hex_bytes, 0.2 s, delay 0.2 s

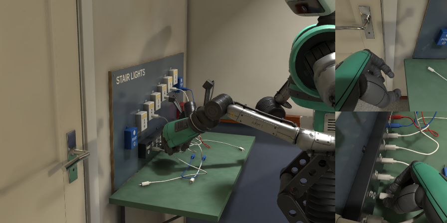R -6 505 1568, -67 74 8, 41 28 87, 2, tips 14 33 126, 16 54 126, 7 44 64, -10 42 57, -21 41 52. L 26 358 1079, 2 81 59, 100 -1 -2, 14, tips 15 -26 124, 15 -67 126, 7 -43 74, -10 -40 66, -21 -39 60. Base. Camera 1389, 0 23 97, 100 -1 0

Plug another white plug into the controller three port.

7F57F780A800800800FFF800800800800800800800800800800800800800800800800800800800800800DAE800800800800800800800800800800800800800800800800800800
